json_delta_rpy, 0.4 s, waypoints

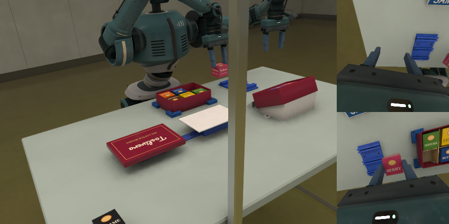R 270 144 128, 21 0 -98, 0 -100 0, 49. L 327 399 156, 0 0 -100, -20 -98 0, 66. Base. Camera 1191 -631 469, -79 44 -42, 52 85 -8

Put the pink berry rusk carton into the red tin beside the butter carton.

{"right": {"position": {"x": 0.6, "y": 0.2, "z": 0.0}, "grip": 0.44}, "left": {"position": {"x": -0.2, "y": -0.5, "z": -0.7}}, "base": {"forward": -9.4, "left": -63.2, "turn_left": 0.1}}
